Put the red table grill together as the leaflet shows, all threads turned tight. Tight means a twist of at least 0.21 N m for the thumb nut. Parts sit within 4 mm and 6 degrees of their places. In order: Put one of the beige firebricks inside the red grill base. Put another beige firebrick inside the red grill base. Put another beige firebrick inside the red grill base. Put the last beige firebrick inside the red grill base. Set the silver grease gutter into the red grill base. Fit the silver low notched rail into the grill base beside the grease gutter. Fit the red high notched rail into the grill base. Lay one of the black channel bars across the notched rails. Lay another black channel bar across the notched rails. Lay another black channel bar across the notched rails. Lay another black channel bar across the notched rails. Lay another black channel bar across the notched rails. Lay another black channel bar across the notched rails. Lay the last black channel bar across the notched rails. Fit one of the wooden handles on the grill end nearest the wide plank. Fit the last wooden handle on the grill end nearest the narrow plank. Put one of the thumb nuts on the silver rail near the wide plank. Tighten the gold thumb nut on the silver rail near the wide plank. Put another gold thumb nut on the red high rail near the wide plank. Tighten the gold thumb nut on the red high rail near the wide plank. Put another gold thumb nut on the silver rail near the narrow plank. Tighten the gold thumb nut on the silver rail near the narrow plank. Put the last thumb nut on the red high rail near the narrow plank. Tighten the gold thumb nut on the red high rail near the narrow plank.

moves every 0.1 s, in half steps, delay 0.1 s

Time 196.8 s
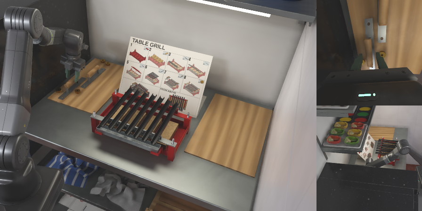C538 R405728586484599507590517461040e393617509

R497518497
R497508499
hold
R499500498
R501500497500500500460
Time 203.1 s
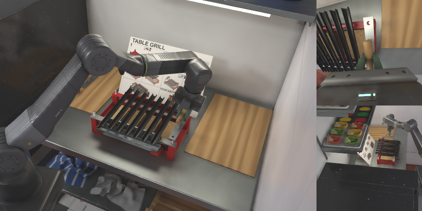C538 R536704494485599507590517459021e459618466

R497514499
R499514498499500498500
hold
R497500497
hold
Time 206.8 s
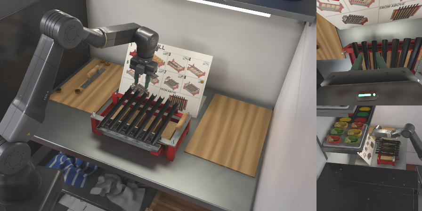C538 R490699545493600503591508459039e429608486

R424508577501498497500
R424506577501498496500
R423506578
R423508580499500498500
R424508577
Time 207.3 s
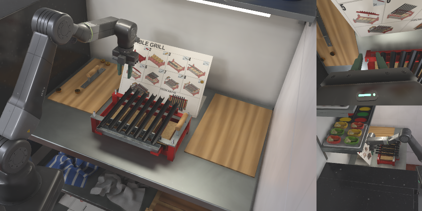C538 R469702567496600502591505459039e419612496

R424508577499500498500
R424508577
R425508579499500498500
R425508579501500497500
R424510577501500497500
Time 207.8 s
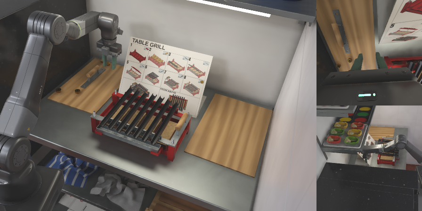C538 R449705589498600501591503459039e410620509

R424510577499500498500
R426510577499500498500
R431514571499500498500
R440516562499500498500
R461518540
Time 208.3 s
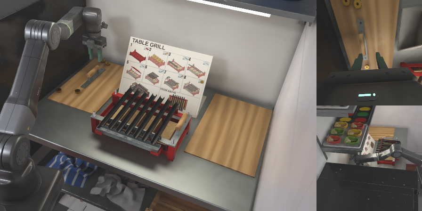C538 R430708609500600500591500459039e401635522

R481518519502500499500
R495512504
R497508499
R499506498
hold
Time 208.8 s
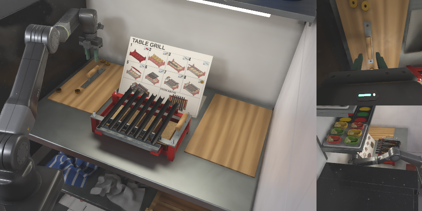C538 R428712612500600500591500459039e400639524

hold
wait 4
R501500497
hold
hold
hold
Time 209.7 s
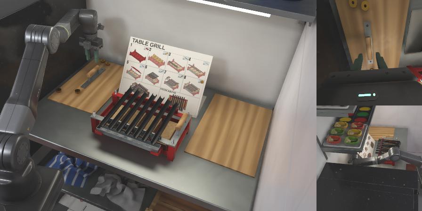C538 R428712612500600500591500459039e400639524

R499526496
R498556494
R498574494
R499572496
R499554498
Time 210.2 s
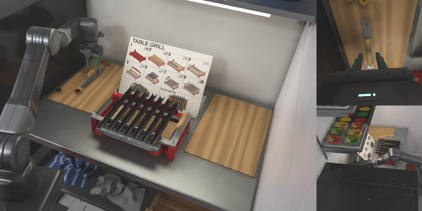C538 R428726611500600500591500459039e400642526

R499534498
R499516498
R499508498
R499502498
hold
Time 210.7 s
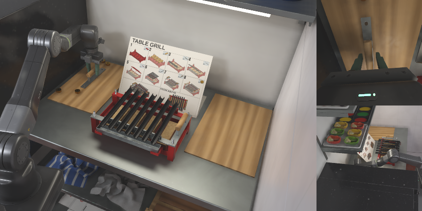C538 R428732611500600500591500459039e400644527

hold
R499498498500500500461
R499500498
hold
hold
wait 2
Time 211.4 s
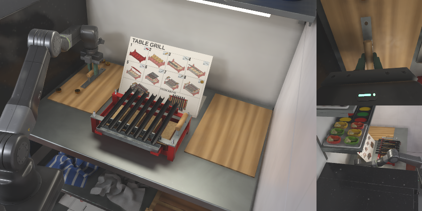C538 R428732611500600500591500459021e400644527

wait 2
R501470497
R502440493
R508418472
R516418446
R526430424
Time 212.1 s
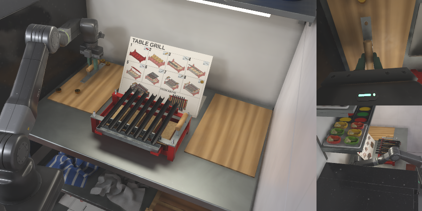C538 R430718606500600500591500459021e400633521

R529446410
R531460403
R531466401
R532472399
R531474397
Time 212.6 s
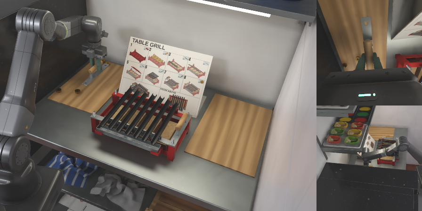C538 R438708580500600501591500459021e403612502

R531476397
R532478399
R532480399
R532480399
R532480399
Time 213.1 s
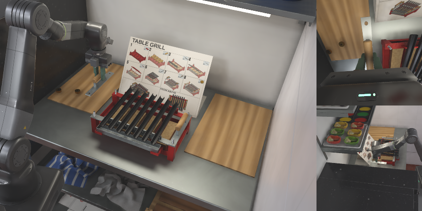C538 R447703553500600501591500459021e406599483

R532482399
R528486407
R524492419
R514502447
R506510475
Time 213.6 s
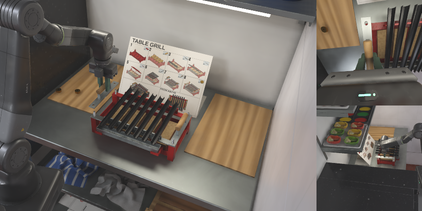C538 R455701531500600501591500459021e406592470

R501510491
R499508498
hold
hold
R499498498
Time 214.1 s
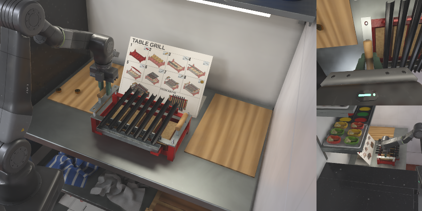C538 R455704530500600500591500459021e407593470

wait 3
R497504499499502498500
R497512499
R497516499499500498500
R499514498
hold
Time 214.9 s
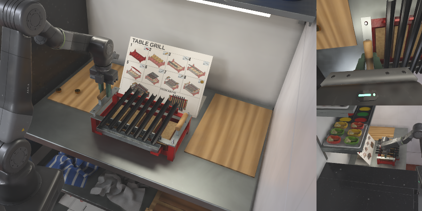C538 R455707530501600500591499459021e407594472

R499500498
hold
hold
R497506497
R497516497
R499520498
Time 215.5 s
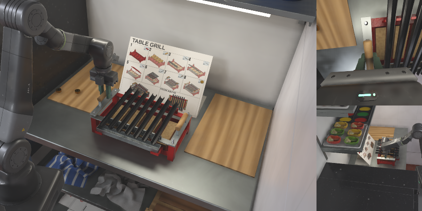C538 R455709530501600500591499459021e408594473

R499516498
R499508498
hold
hold
R497500499500500500515
hold
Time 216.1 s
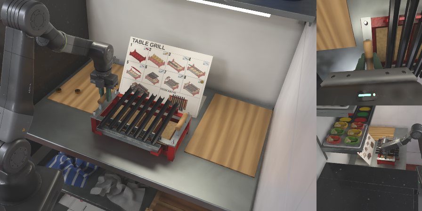C538 R455712530501600500591499459021e409595475

hold
R499500498
hold
hold
hold
R497470499
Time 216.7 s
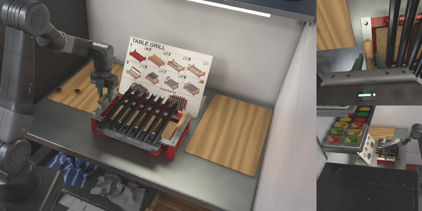C538 R455712530501600499591499459036e409595475

R494442502
R475434521500496500500
R456448544500490500503
R439476564500488500500
R431502573500488500505
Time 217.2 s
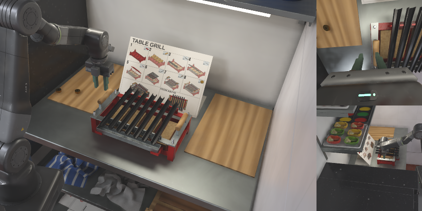C538 R447699539501600500593499464036e403593473

R429522578501488502500
R430530576501488502500
R432534575501488502500
R431536573502488499500
R431538573502488499500
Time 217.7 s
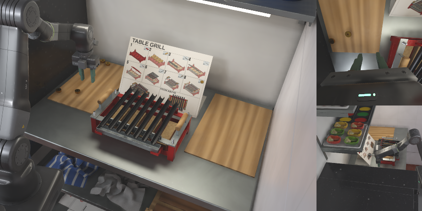C538 R428708560501600499597499475041e397600488

R433538571501488502500
R440538566501490502500
R449536555503492501500
R467530534503494501500
R485524513
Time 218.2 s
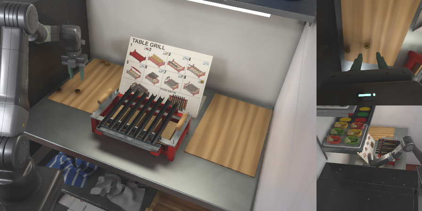C538 R414718576500600500599500483041e392609501

R495516504500498500500
R497510499
hold
R501500497
hold
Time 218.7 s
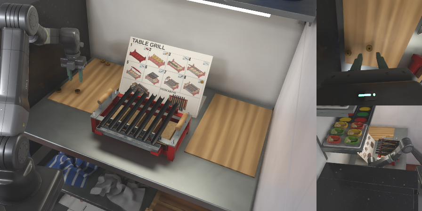C538 R413721576500600500599500484041e391610502

hold
hold
R501526497
R501552497
R500566500
R499562498
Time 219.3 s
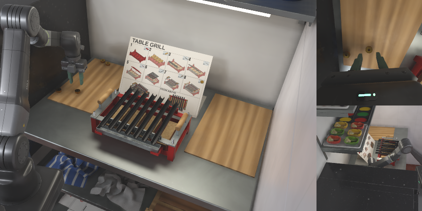C538 R413728577500600500599500484041e392614507

R499546498503500501500
R499528498
R499514498
R499508498
hold
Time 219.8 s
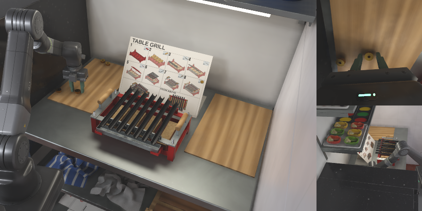C538 R413738577500600501599500484041e392618510

hold
R501498497500500500460
hold
R499500498
hold
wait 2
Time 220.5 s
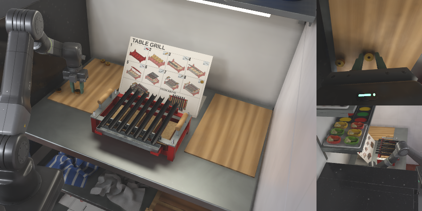C538 R413738577500600500599500484027e392618510

hold
hold
R499470498
R501438497500496500500
R504410494500484500500
R511400488500474500500
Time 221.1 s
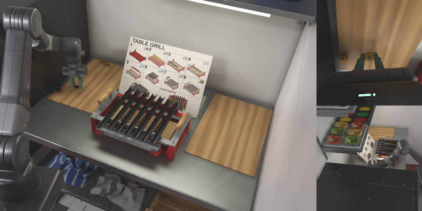C538 R414727576500600500599500489027e392613505

R524396477500468500500
R535404465499468498500
R550418452499468498500
R561434442500468500500
R571450435500468500500
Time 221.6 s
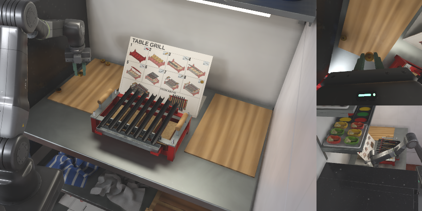C538 R424704566500600501598500519027e396601489

R574466431498468501500
R577478428497468499500
R579488426499468498500
R578496424500468500500
R579498426500468500500
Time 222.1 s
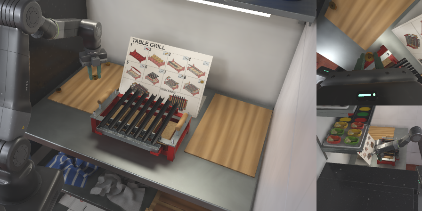C538 R445698547499600500588500547027e404595477

R581498427499468498500
R579500426499468498500
R578500424499468498500
R578500424499466498500
R579498426500466500500
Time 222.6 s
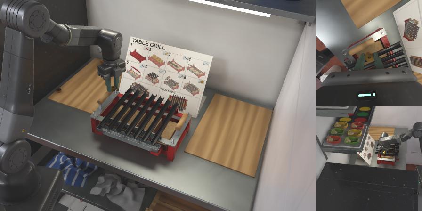C538 R467699527500600500570500572027e412593470

R579500426500468500500
R579500426499468498500
R577498426499468498500
R577498426499468498500
R579500426499468498500
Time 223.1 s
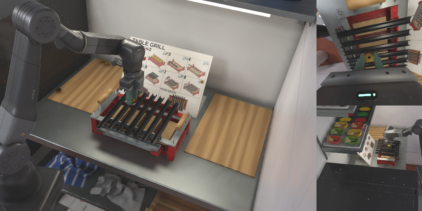C538 R489699508500600501545500589027e421594464

R579500426499468498500
R577500426500468500500
R577502426500466500500
R577504426499466498500
R577508426499468498500
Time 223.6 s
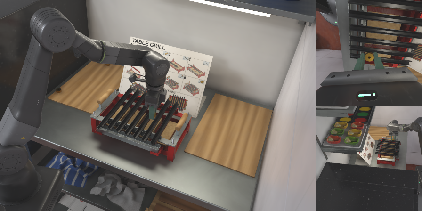C538 R511700488500600501516499599027e434598459

R576512429499468498500
R567522436499470498500
R556530446499474498500
R532530469500484500500
R511524488500492500500
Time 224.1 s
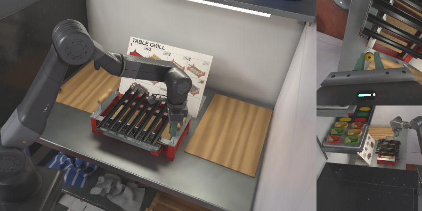C538 R528707473500600501491499600027e447605456

R499516498
R498510501
R498506501
hold
hold
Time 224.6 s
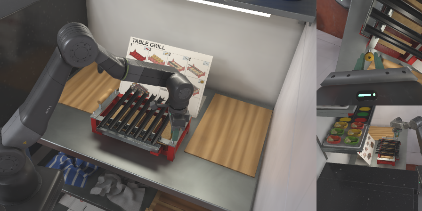C538 R528710473500600500490500600027e448606456

R497498499
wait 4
R496498501
hold
hold
hold
R497506499
R497514499
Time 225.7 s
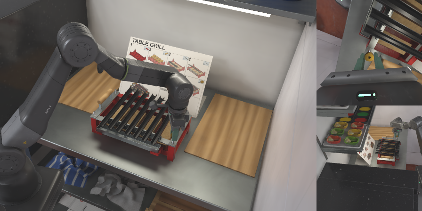C538 R528710473500600500490500600027e448606457

R498516501498500501500
R498512501
R498512501
hold
hold
R500506500
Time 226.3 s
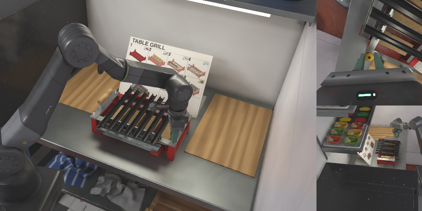C538 R527712473500600500490500600027e449607457

R504502499
R503502501
R501500502
R497500505
R495500504
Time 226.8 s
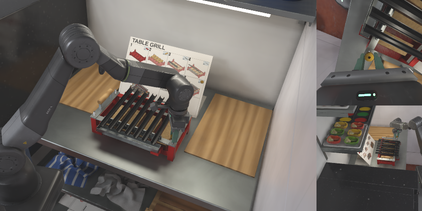C538 R528712473499600500490500600027e449607457

R492502501
R491502499
R494498496
R494498494
R498498492
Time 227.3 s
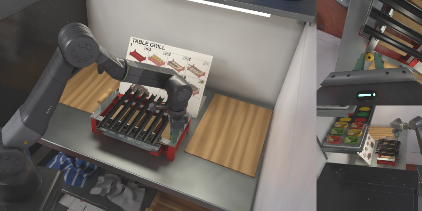C538 R527712473500600500490500600027e448606457

R499498492
R503498495
R503500497
R499500498
R497500499
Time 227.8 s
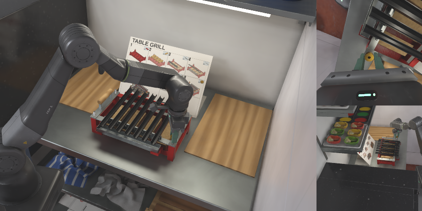C538 R528712473499600500490500600027e449607457

R497502499
R497504499
R497504499
hold
hold
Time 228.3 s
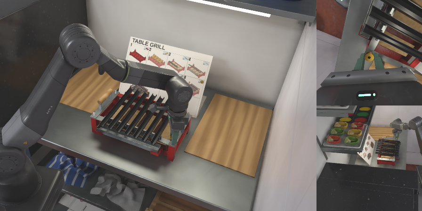C538 R528713473500600500490500600027e449607457

hold
R497506499
R497514499
R497512499
hold
hold
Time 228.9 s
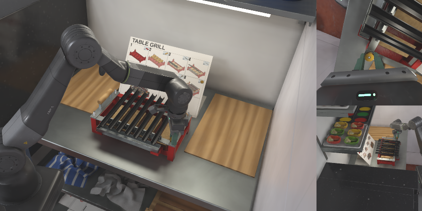C538 R527715473500600500490500600027e450608458

R497502497500544500500
R497502497500590500500
R497502497500610500500
R497502497500612500500
R497502497500612500500
